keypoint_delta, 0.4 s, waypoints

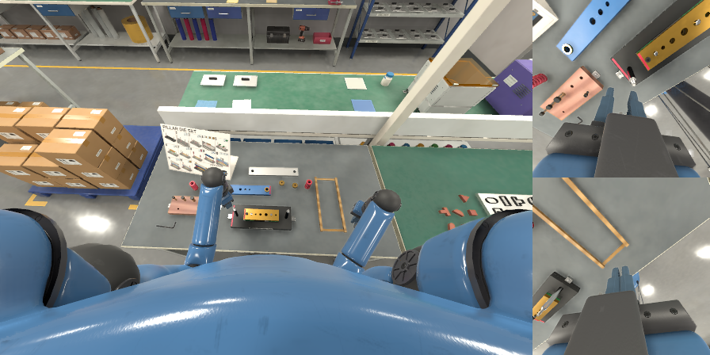R 382 751 220, 0 100 1, 82 1 -58, 5. L -178 748 300, 1 100 0, 62 -1 -78, 27. Base. Head 0 60. Camera 928, 0 87 50, 100 0 0

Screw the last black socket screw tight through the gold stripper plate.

R500500500496500503503500497 L408524514516500524483500476
